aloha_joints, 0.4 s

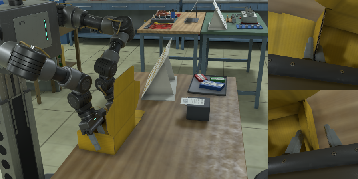R joints 86 19 -121 100 -51 -30 -19, 546 -140 47, 37 5 -93, 12 -99 0, 54. L joints 85 6 -126 99 -59 -35 10, 524 103 27, 42 6 -90, 13 -99 0, 2. Torso joints 794. Base. Camera 1185 -1060 726, -43 82 -37, 89 45 -3
[1.482, 0.106, -2.191, 1.720, -1.034, -0.611, 0.179, 0.02, 1.505, 0.326, -2.112, 1.752, -0.895, -0.519, -0.340, 0.49, 0.794, 0.000, 0.000, 0.000]

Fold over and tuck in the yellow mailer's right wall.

[1.475, 0.101, -2.202, 1.723, -1.034, -0.644, 0.188, 0.00, 1.504, 0.322, -2.112, 1.749, -0.904, -0.520, -0.331, 0.08, 0.794, 0.000, 0.000, 0.000]
